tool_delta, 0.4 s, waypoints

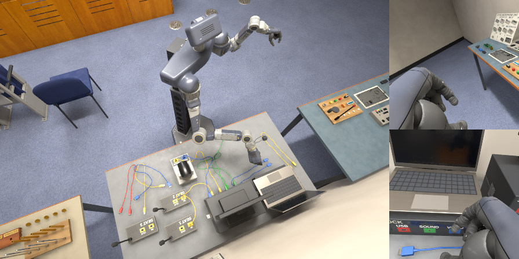R 454 1320 389, 51 86 4, 7 0 -100, 19, tips 15 23 124, 15 71 126, 7 43 74, -10 40 66, -21 40 59. L 579 1002 1156, 42 88 -20, -87 34 -36, 14, tips 15 -27 124, 15 -67 125, 6 -43 74, -10 -40 66, -22 -39 60. Base. Camera 1477, 0 90 43, 100 0 0

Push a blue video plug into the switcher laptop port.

R502479613525499458499t500500500i500500500m500500499r500500500l500500500 L500500500500500500501t499500500i500500500m500500500r500500500l501500499 B500500500
